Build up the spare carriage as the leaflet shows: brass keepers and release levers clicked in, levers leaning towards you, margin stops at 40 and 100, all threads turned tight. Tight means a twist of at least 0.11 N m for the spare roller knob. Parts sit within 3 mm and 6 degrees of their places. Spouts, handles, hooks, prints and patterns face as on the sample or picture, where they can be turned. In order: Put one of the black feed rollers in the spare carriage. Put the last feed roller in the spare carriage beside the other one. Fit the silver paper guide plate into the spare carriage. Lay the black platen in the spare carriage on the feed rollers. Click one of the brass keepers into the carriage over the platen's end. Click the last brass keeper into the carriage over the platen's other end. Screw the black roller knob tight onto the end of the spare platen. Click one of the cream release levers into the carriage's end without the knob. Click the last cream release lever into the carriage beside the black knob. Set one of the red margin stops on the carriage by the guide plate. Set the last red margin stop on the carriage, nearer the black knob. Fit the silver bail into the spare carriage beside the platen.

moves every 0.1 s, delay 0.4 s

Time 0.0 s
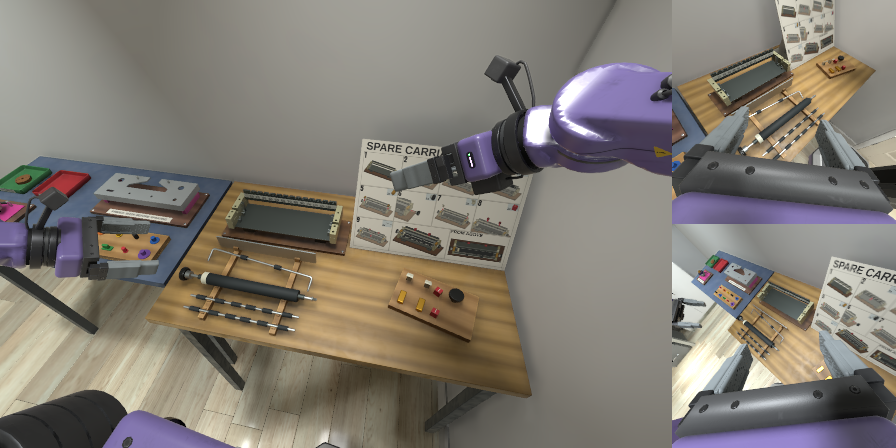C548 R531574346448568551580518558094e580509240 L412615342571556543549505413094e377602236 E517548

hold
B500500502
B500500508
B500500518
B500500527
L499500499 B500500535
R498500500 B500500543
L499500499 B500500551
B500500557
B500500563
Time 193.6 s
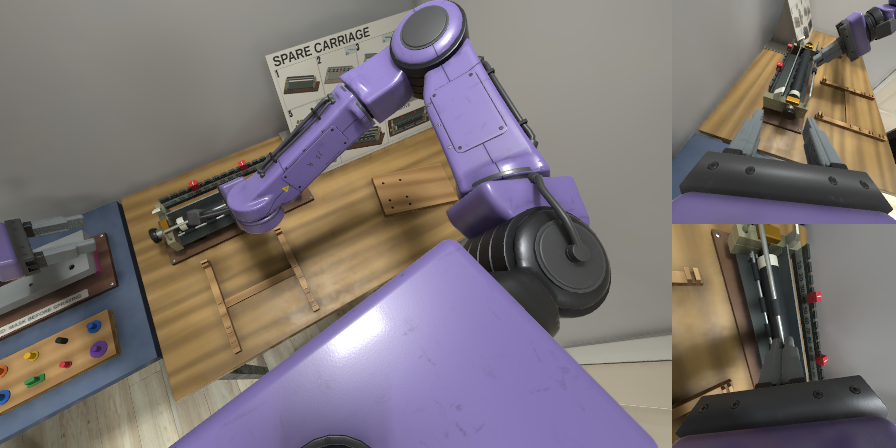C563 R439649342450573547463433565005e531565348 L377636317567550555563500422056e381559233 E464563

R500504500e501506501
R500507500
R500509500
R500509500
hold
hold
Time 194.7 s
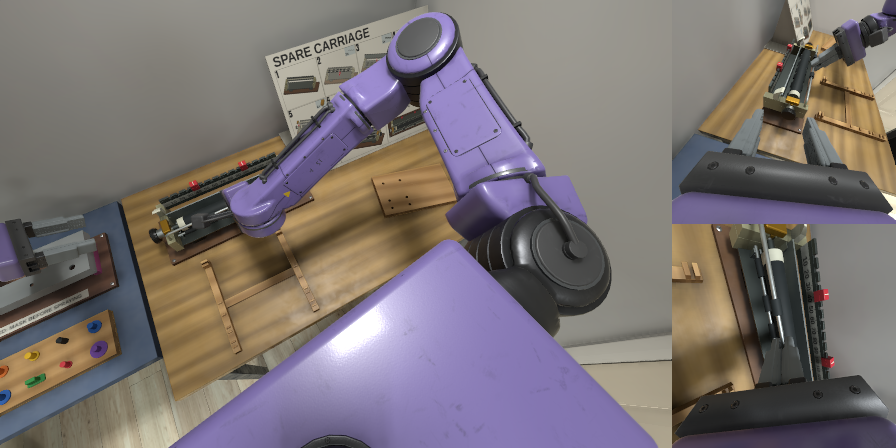C563 R439653342450573547464433565005e530568349 L377637317567550555563500422056e381559233 E464563

hold
hold
R503494496
R506489491499500500500
R509481486495500499500
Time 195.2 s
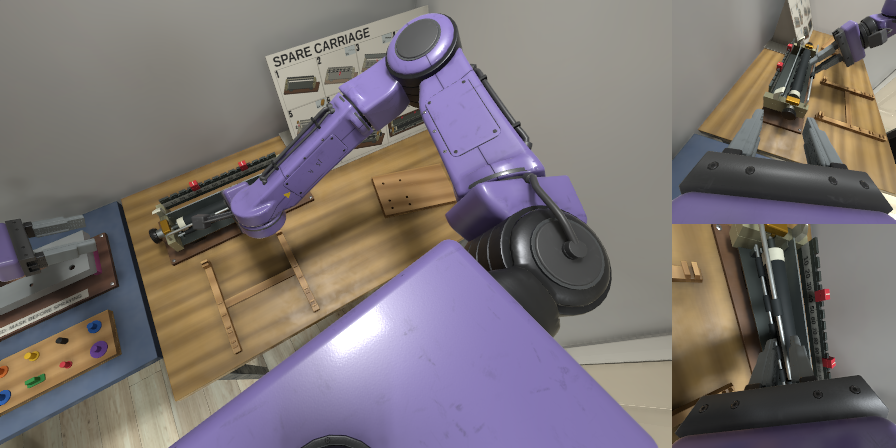C563 R439653342450573547464433565020e530568348 L377637317567550555563500422056e381559233 E464563

R511475483490499497540
R513471484484498496540
R514469488481498495540
R515469494479498495517
R516469500479497495500
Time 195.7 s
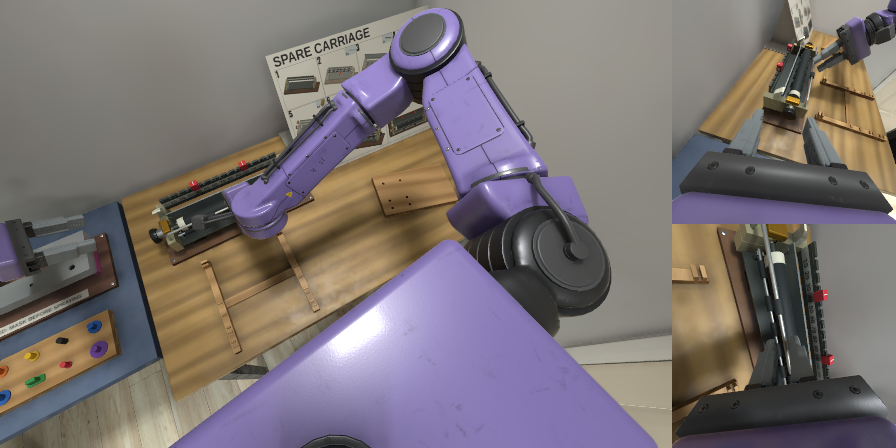C563 R441650340450573546463434566020e532566349 L377637317567550555563500422056e381559233 E464563

R517473505480497496500
R517476508482498497500
R515481509487499498500
R512486508492499499500
R508492505
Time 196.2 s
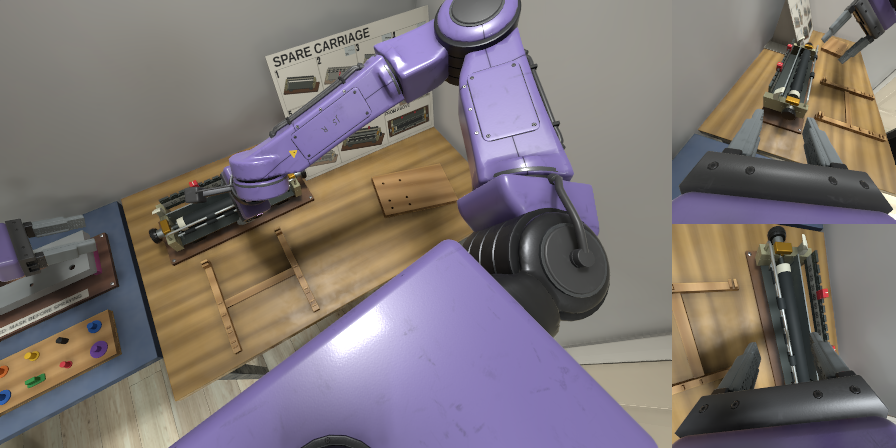C563 R447638336454586525458455579070e545559349 L377637317567550555563500422056e381559233 E464563

hold
hold
hold
hold
hold
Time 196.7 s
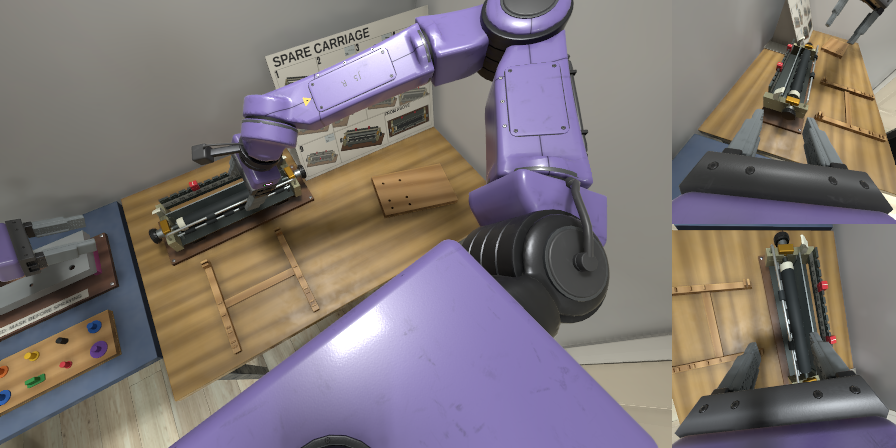C563 R452630339456590508455471584070e556558348 L377637317567550555563500422056e381559233 E464563

hold
hold
hold
hold
hold
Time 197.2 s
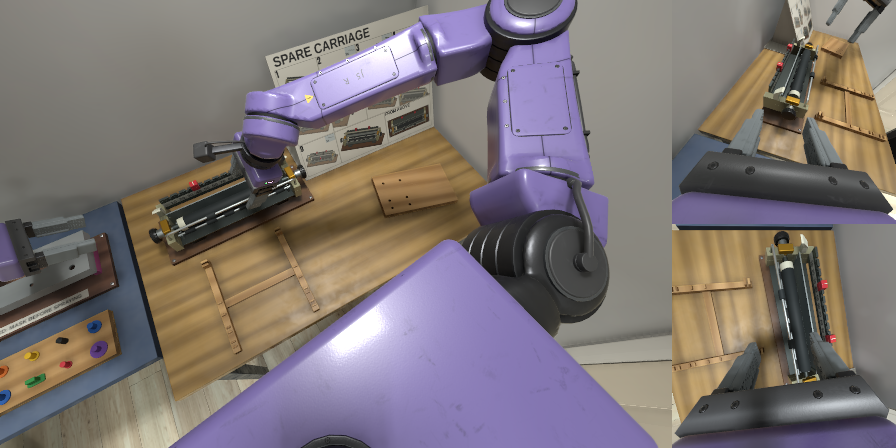C563 R453630339456590508455471584070e557558348 L377637317567550555563500422056e381559233 E464563

hold
hold
hold
hold
hold
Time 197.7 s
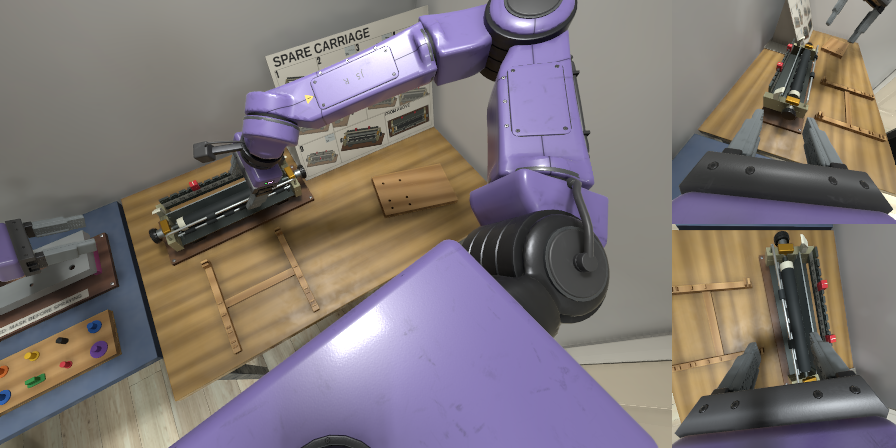C563 R453630339457590508455471584070e557558348 L377637317567550555563500422056e381559233 E464563

done
